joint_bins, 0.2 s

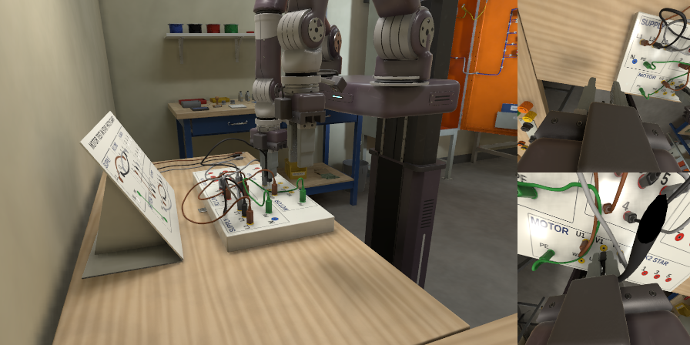R joints -38 56 1 120 3 3 4, 326 18 912, 0 0 -100, 51 -86 0, 12. L joints 20 33 1 127 -1 19 -19, 364 302 1032, -1 0 -100, 2 -100 0, 30. Torso joints 836. Base. Camera 635 876 1210, -29 -90 -31, -95 32 -3

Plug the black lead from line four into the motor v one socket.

128 133 130 123 132 125 124 0 128 128 128 128 128 128 128 81 128 128 128 128
